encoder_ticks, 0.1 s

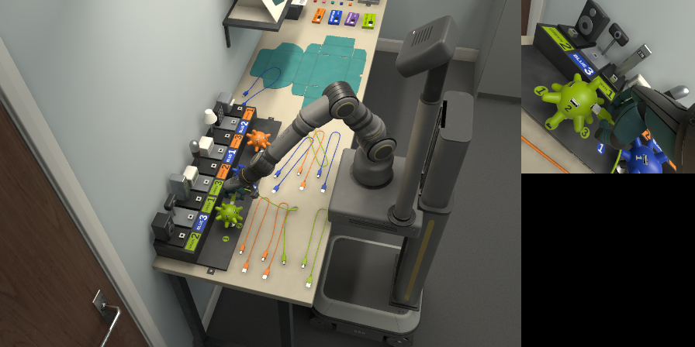R joints -34 24 -3 111 -59 18 83, 493 220 89, 2 2 -100, 100 4 2, 6, tips 15 26 90, 16 50 91, 5 37 54. Torso joints 576. Base. Camera 19 1190 1491, 23 -60 -77, -96 -28 -7
1660,2322,2014,3316,1373,2257,2993,6,15,26,90,16,50,91,5,37,54,576,0,0,2048

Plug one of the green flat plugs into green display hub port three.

1619,2361,2024,3248,1398,2420,2986,2,15,28,89,16,47,90,5,37,53,576,0,0,2048
